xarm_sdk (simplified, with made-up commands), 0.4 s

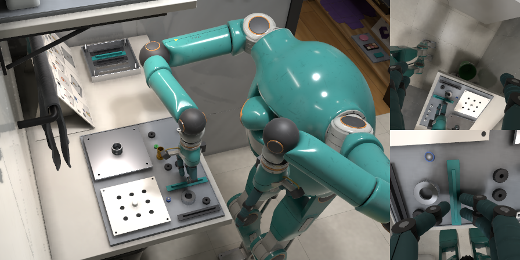R 372 0 62, 0 -2 -100, -10 -99 2, 12, tips 0 -15 145, 12 14 146, -12 14 147. L 339 320 319, -1 0 -100, 96 26 -1, 126, tips 0 75 145, 12 -74 147, -12 -74 147. Base. Camera 849 885 1350, -33 -59 -74, -90 42 6
right.set_servo_cartesian([371.9, 0.5, 61.7, 179.1, 0.1, -5.7])
right.set_gripper_position(84)
right.move_thumb(0.0, -15.4, 145.2)
right.move_index(11.5, 14.2, 146.4)
right.move_middle(-11.5, 14.1, 146.7)
left.set_servo_cartesian([339.3, 320.0, 319.3, -179.4, -0.4, 105.3])
left.set_gripper_position(850)
left.move_thumb(0.0, 75.1, 145.4)
left.move_index(11.5, -74.0, 146.6)
left.move_middle(-11.5, -74.0, 146.6)
base.move(0.0, 0.0, 0.0)

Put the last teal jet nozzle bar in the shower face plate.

right.set_servo_cartesian([366.5, 0.3, 54.7, 179.9, 0.0, -5.8])
right.set_gripper_position(83)
right.move_thumb(0.0, -14.7, 145.8)
right.move_index(11.5, 14.3, 146.4)
right.move_middle(-11.5, 13.7, 146.6)
left.set_servo_cartesian([339.2, 319.8, 319.4, -179.4, -0.4, 105.3])
base.move(-0.2, -0.2, 0.0)
